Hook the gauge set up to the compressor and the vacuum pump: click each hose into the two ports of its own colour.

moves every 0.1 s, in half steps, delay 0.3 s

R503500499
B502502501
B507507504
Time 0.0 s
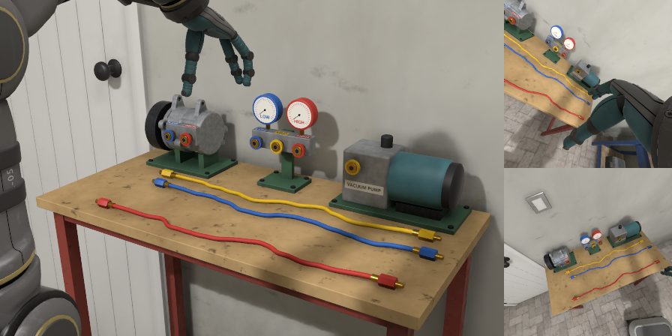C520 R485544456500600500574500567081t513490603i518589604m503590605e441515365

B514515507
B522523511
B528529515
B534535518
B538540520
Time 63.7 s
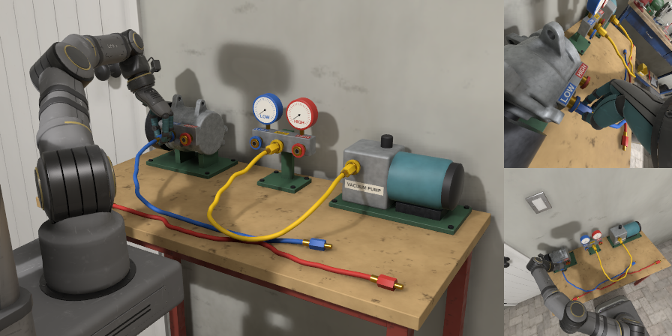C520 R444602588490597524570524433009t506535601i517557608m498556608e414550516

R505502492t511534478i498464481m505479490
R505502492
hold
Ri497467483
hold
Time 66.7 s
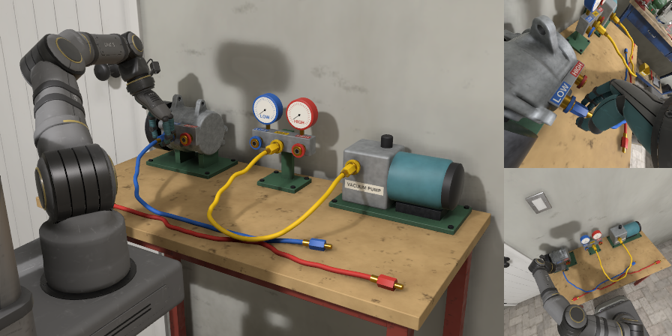C520 R444603586490596526571525434029t511519604i519561606m504560606e411546513

R504492500i500499500
R502482497
R498472492
R496464488
R494464487
R495472490
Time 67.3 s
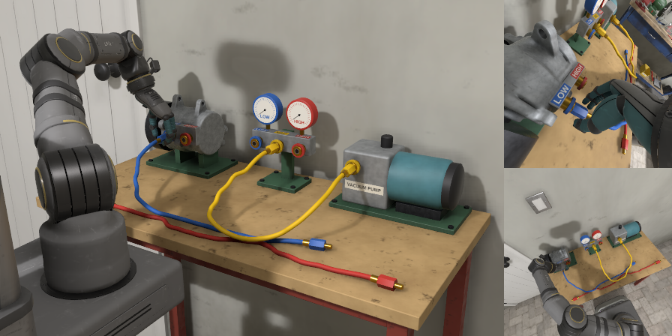C520 R444602586491596526572525435030t513518604i518561606m504561606e411546513

R497482493
hold
R501496498
R503498499
hold
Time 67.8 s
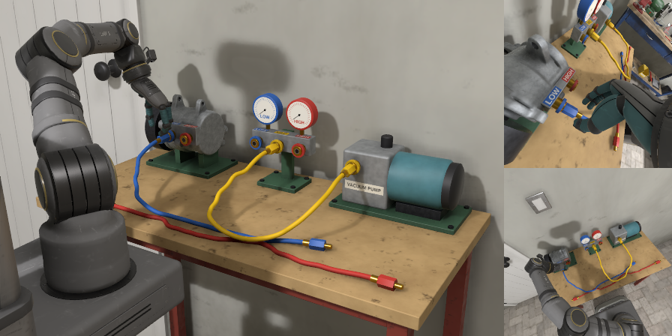C520 R443595584491596526572525435030t513518604i518561606m504561606e411543510

hold
R503500502 B499500500
R506500506 B497500500
R508498510 B494500499
R511498516 B491499499
R513498520 B488499499
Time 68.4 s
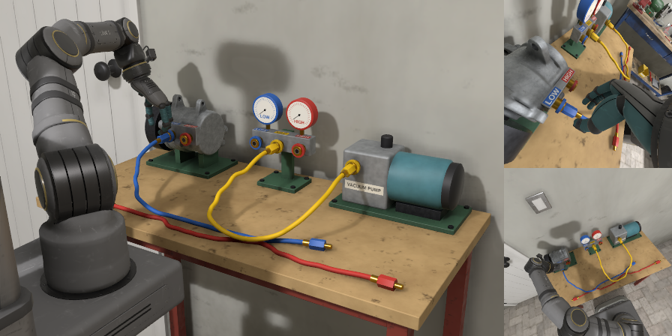C520 R443595584491596526572525435030t513518604i518561606m504561606e411543510

R517498525 B486499499
R516498527 B486500499
R516500527 B486500499
R515500524 B488500499
R513498520502498501500 B490499499
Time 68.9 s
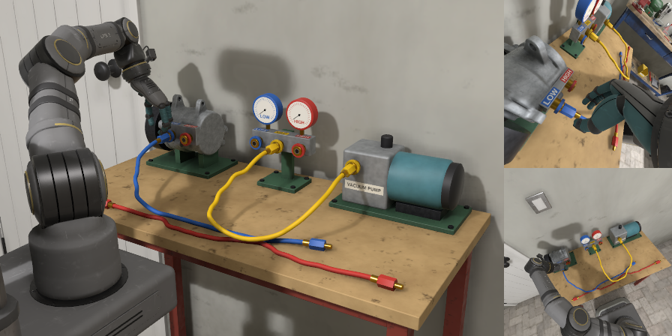C520 R443595583491596526571524434030t513518604i518561606m504561606e412546510

R511498516 B493499500
R508500510 B496500500
hold
hold
hold
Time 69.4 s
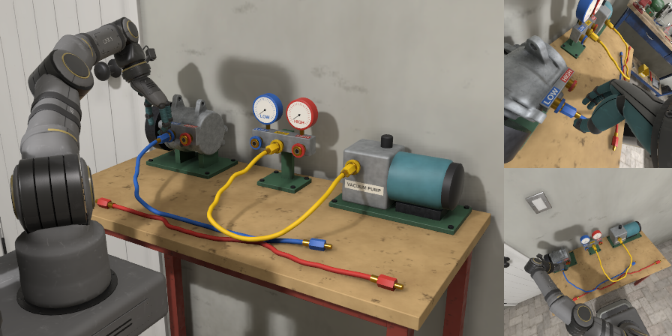C520 R443595583490596526572525435030t513518604i518561606m504561606e415553509

hold
hold
R502496497502496501500
R503492492501490503500
R502486485502476504500
R502482475506464506500
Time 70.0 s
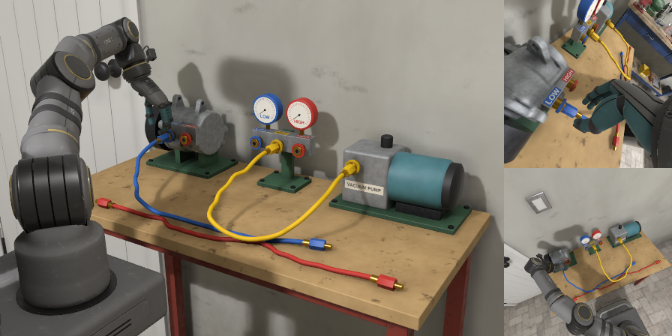C520 R443595584490596526572525435030t513518604i518561606m504561606e415553510

R502478463509452508500
R501476453511444509500
R502480444513438509500
R501484439517436506500
R498490432521436504500
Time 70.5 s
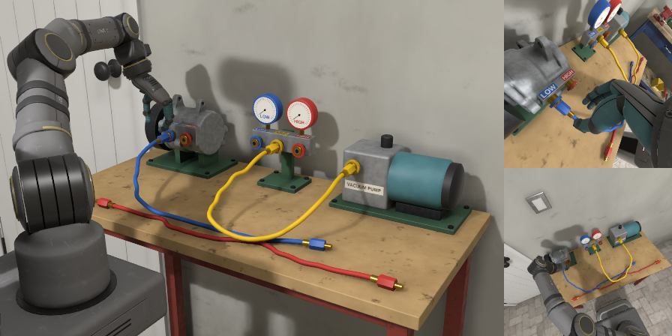C520 R443592579480594527584531455030t513518604i518561606m504561606e410543502

R496494429522436502500
R491502425523438501500
R486508425525440497500
R478518427525444495500
R472526432524446489500
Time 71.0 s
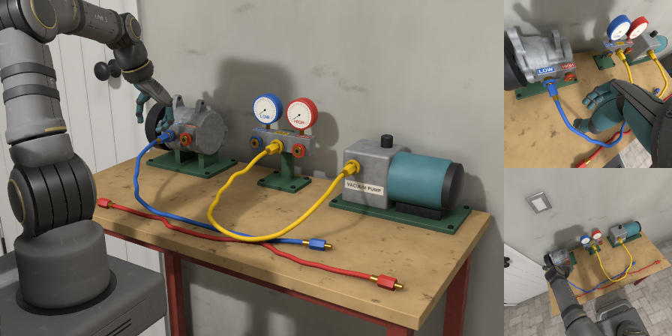C520 R442588564462589526592537509030t513518604i518561606m504561606e416520473

R465536440521450482500
R458542447520454477500
R457548456514460474500
R459552464511466471500
R462554474507472471500
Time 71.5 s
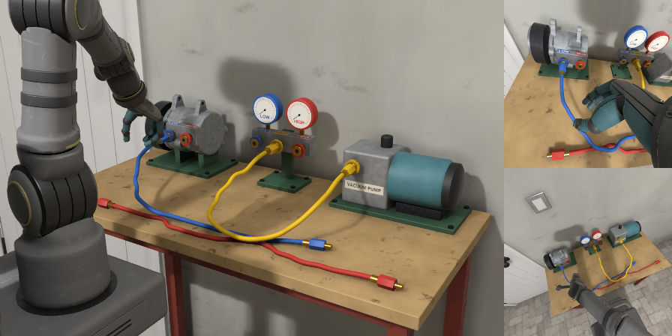C520 R436594550459588526584525548030t513518604i518561606m504561606e432516453

R465554477505476470500
R468554484502478471500
R470554488502480471500
R473552490501482472500
R474546493502486475500
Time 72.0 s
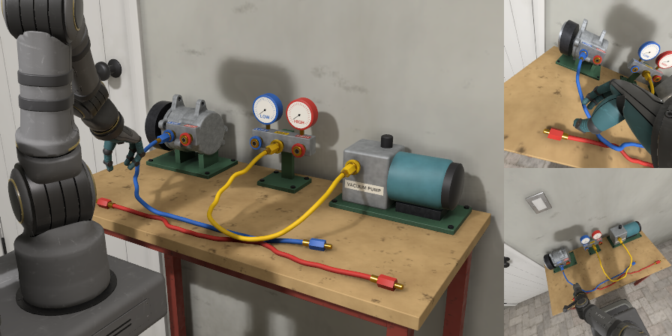C520 R427605543474593524573503568030t513518604i518561606m504561606e432516449

R480536494502488482500
R486524496501492487500
R494512498
hold
hold
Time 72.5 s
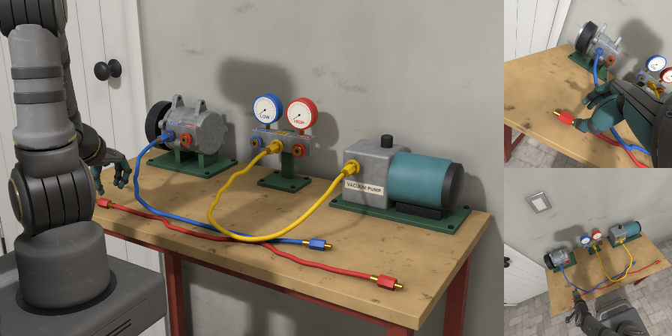C520 R422616541489597523564489576030t513518604i518561606m504561606e425516457

R503500499
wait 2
R501504503
R500508504
R498518506
R497524505500502500500
